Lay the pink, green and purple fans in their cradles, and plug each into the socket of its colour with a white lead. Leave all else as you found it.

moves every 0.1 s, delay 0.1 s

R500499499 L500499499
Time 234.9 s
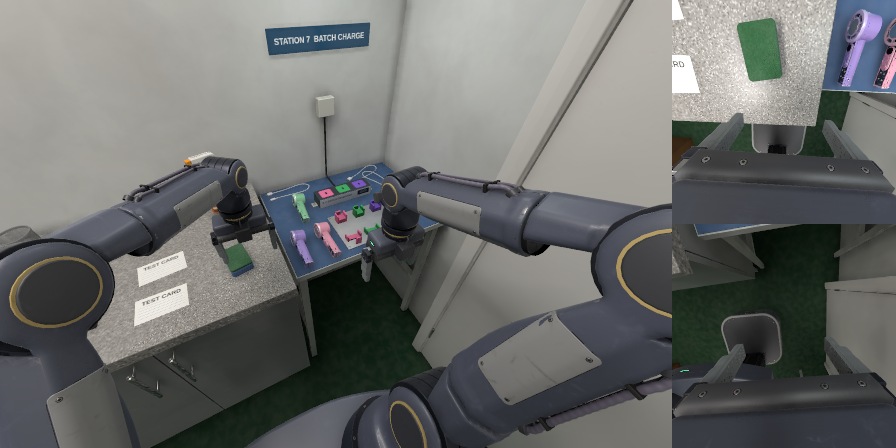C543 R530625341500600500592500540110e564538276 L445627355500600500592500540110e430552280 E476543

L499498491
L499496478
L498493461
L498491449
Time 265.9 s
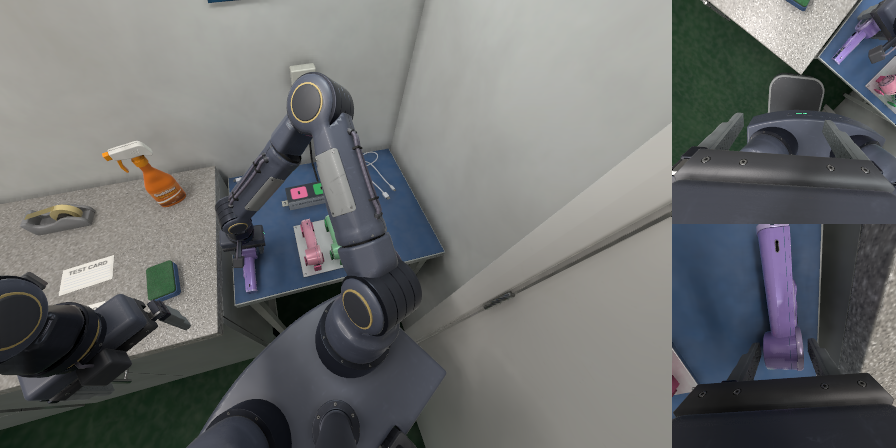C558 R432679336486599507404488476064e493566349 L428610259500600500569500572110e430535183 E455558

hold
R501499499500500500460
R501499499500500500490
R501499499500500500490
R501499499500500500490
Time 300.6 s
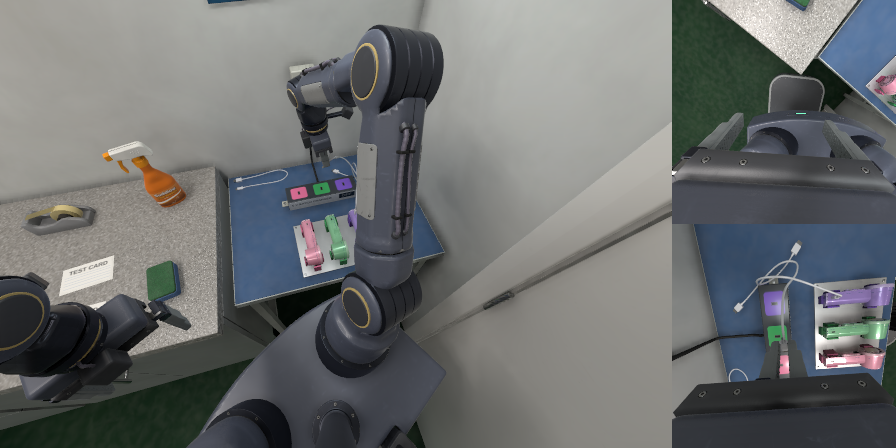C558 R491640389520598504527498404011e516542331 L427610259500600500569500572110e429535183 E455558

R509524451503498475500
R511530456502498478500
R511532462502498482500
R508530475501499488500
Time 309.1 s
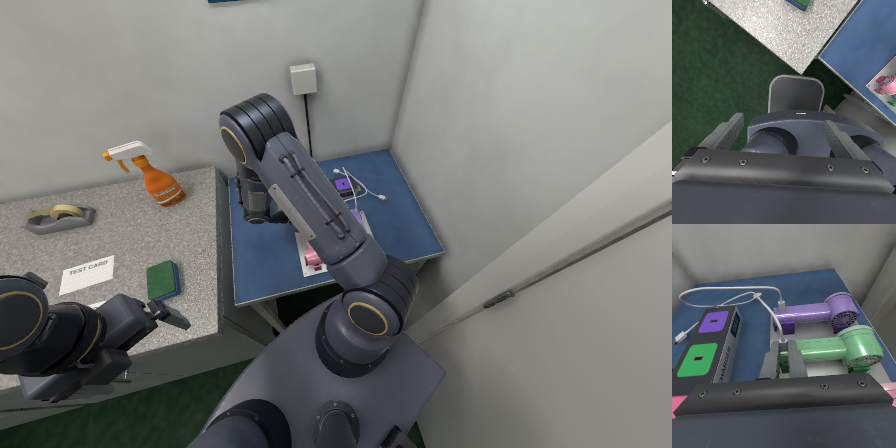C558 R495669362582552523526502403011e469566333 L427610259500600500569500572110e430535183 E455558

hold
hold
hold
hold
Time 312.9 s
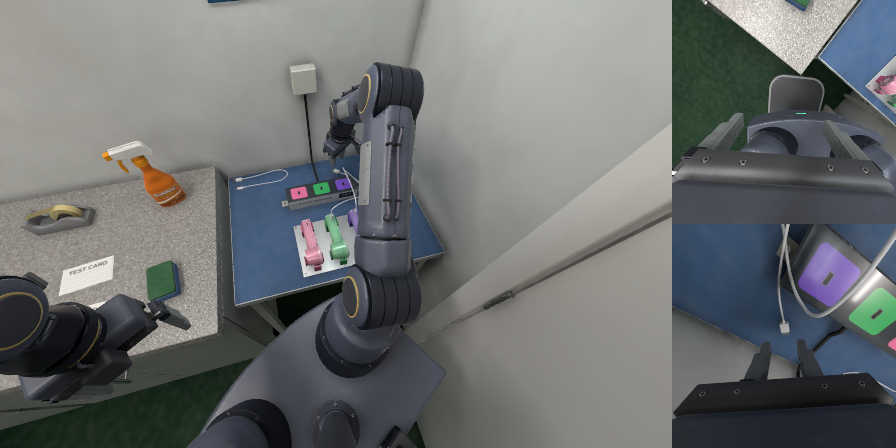C558 R499669423485597520436506424036e526565352 L428610259500600500569500572110e429535182 E455558

R500513500502498517500
R501513500502498517500
R500515499502498516500
R500515501502499515500
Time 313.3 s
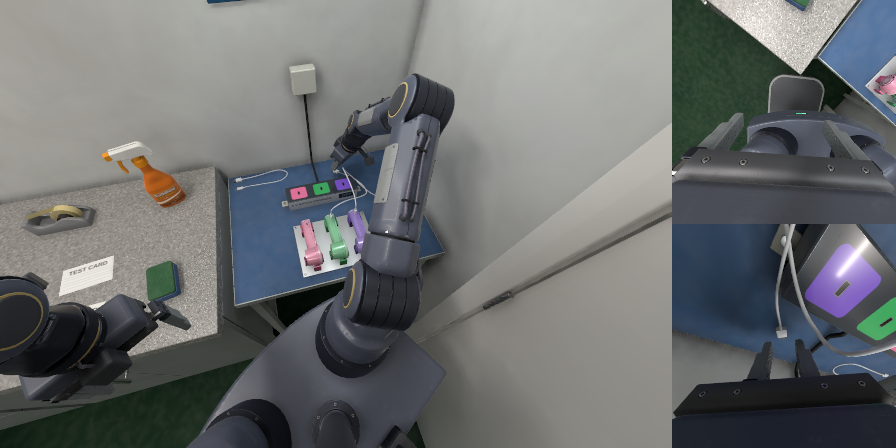C558 R499675423465591521438494422031e538571354 L427610259500600500569500572110e429535182 E455558

R498514501501499510500
R498513500501500505500
R498508499
R499503498500500501500
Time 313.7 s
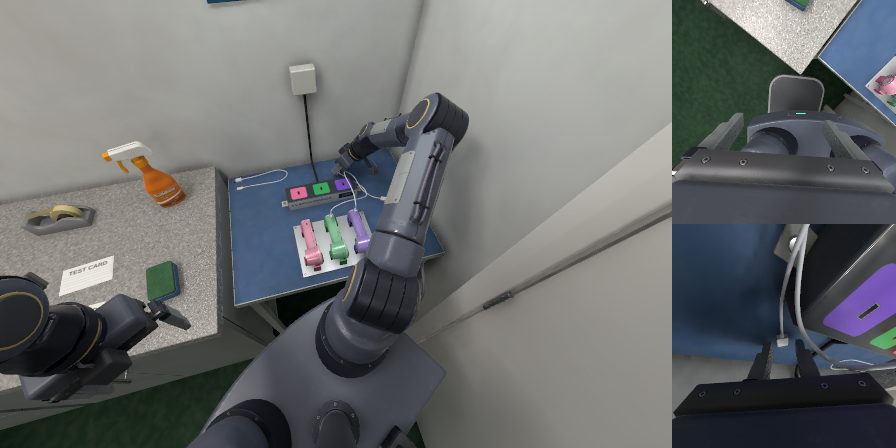C558 R499681424451585522440486421031e547580356 L427610259500600500569500572110e429535182 E455558

hold
R500500499500500500469
hold
hold
hold
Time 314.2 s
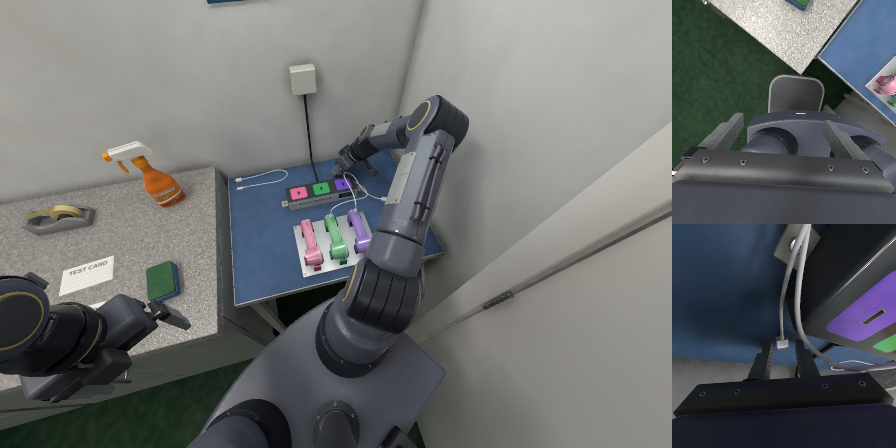C558 R498682424451584523440486421030e548581356 L427610259500600500569500572110e429535183 E455558

hold
hold
hold
hold
R499487496500499498500
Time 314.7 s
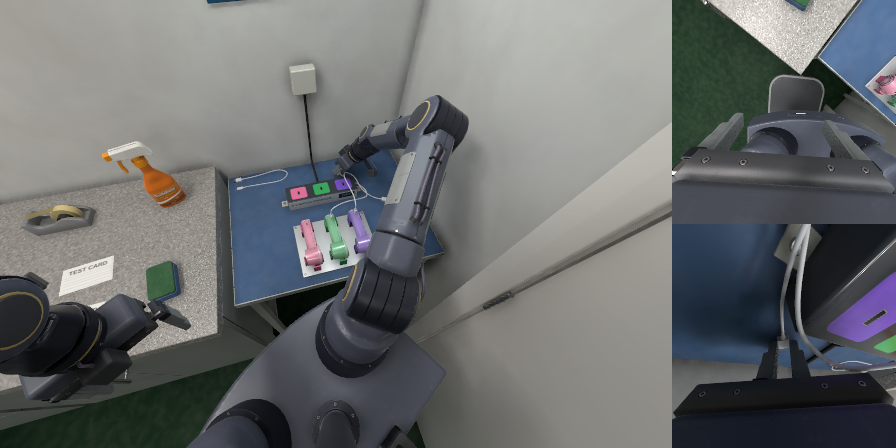C558 R499682424451584522440486421015e548581356 L427610259500600500569500572110e429535183 E455558

R498475492501497495500
R496471485503492485500
R495476479505487476500
R493480478505484471500
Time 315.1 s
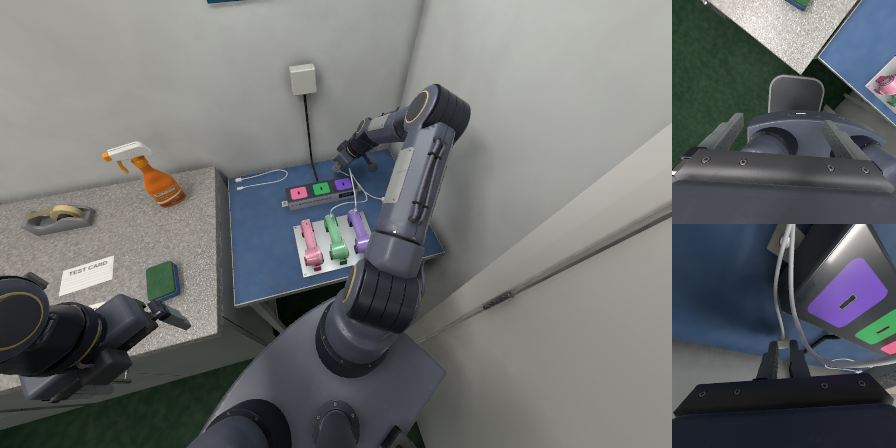C558 R498675421458588522443493418015e543572353 L427610259500600500569500572110e429535182 E455558

R494483480503484470500
R494485481502483470500e450477488
R494486481500483470500
R494487482498483470500
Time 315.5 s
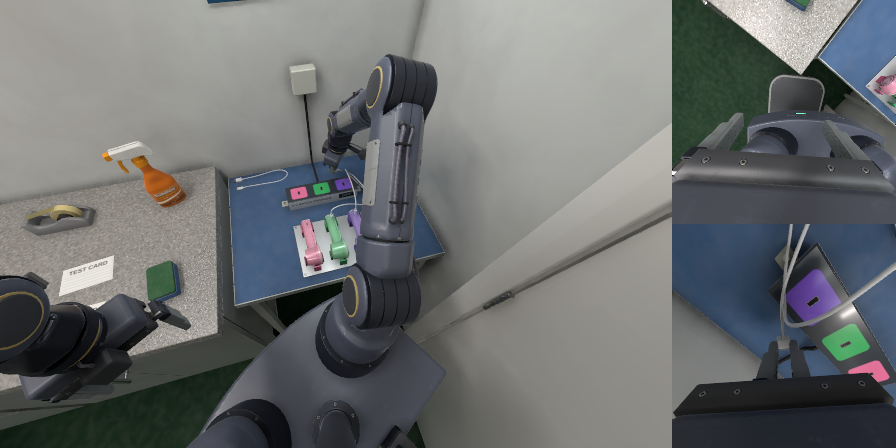C558 R495668413491597521467517407015e522558348 L427610259500600500569500572110e429535183 E455558

R493487482497483471500
R492488482495484471500
R492488481493484471500
R490488479492484471500
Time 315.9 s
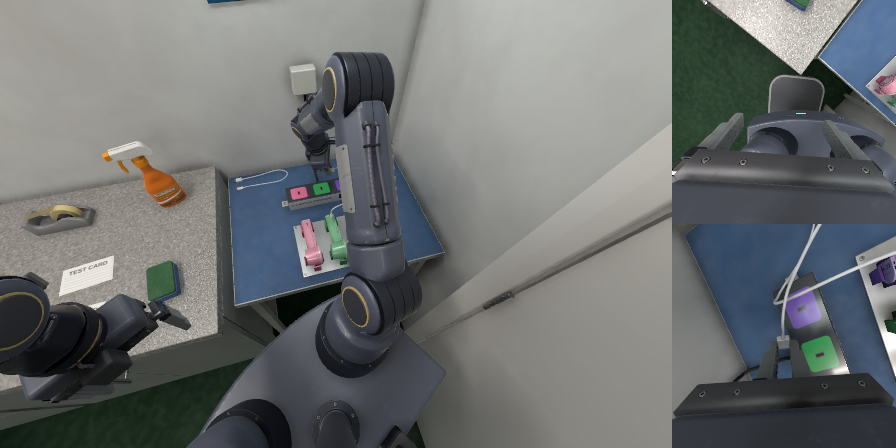C558 R493663406527594519498520402015e505555344 L428610259500600500569500572110e429535183 E455558

R489489478491486472500
R490495479492489477500
R493501483494493485500
R497503489497497493500
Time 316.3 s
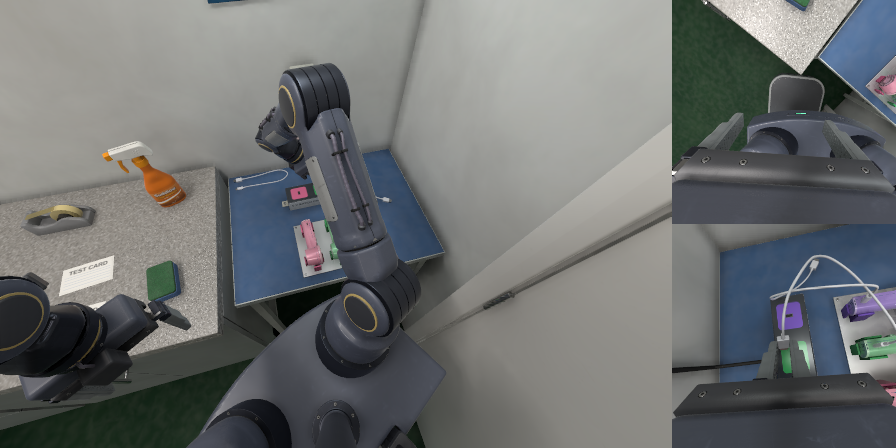C558 R488660398557580517523505403015e489559342 L428610259500600500569500572110e430535183 E455558

hold
R501500499499500500500
hold
R500499499500500500500
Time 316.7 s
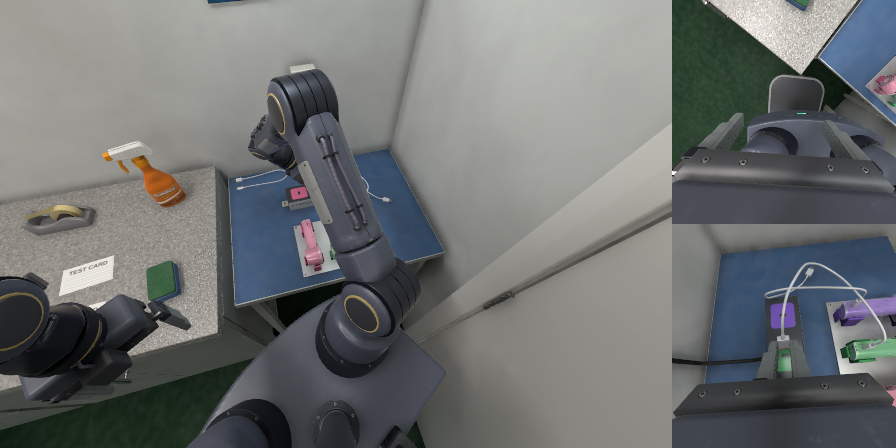C558 R487660395562577517526500403015e486561341 L428610259500600500569500572110e430535182 E455558

R500499499
R500501499501500497500
R499505499502500492500e486514503
R497509499504500486500e474523503
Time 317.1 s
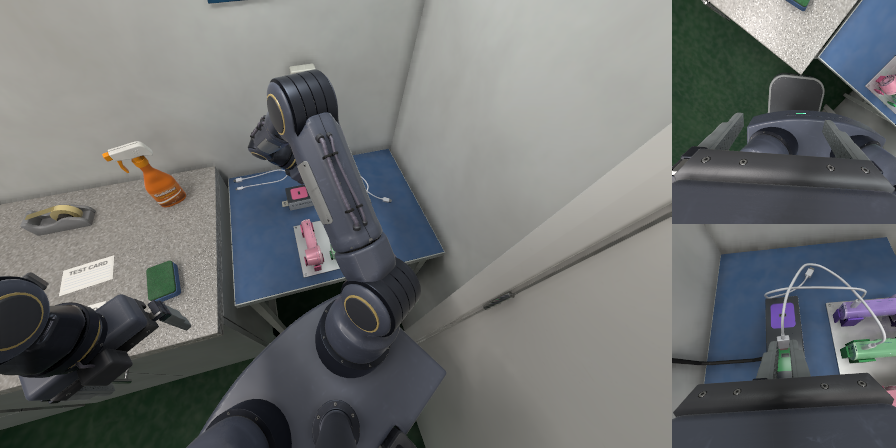C558 R487661395563576517526500403015e485561341 L428610259500600500569500572110e429535183 E455558

R496512498506500481500e465532501
R497511498506500482500
R499510499504500488500
R500508500502500494500
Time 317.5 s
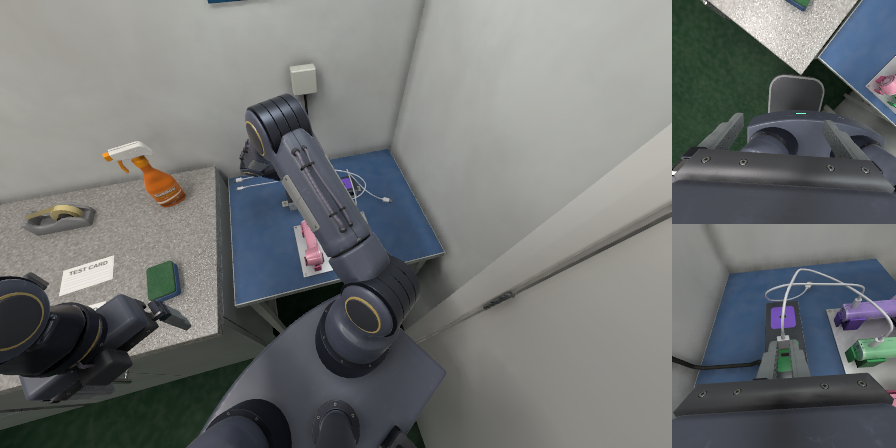C558 R486666395580556522526500403015e472575342 L428610259500600500569500572110e430535182 E455558

R501506500
R501504499
R501503499
R501503499
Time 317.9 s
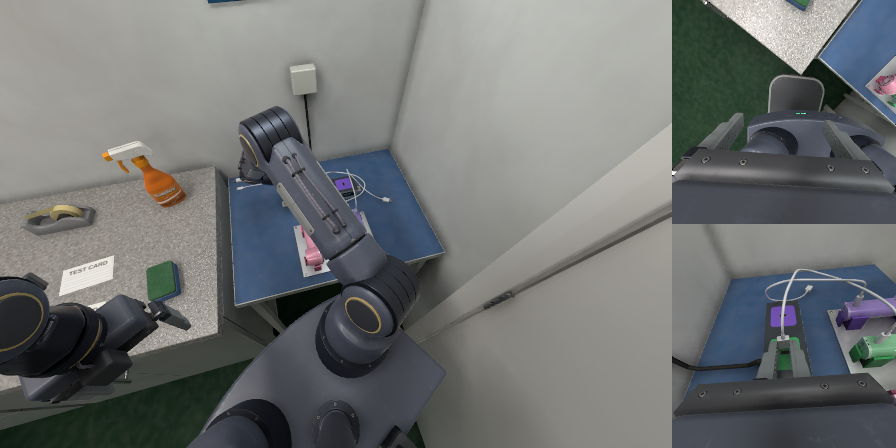C558 R486668395582553522526500403015e470577342 L428610259500600500569500572110e430535182 E455558

hold
hold
hold
R501501499
R501502499
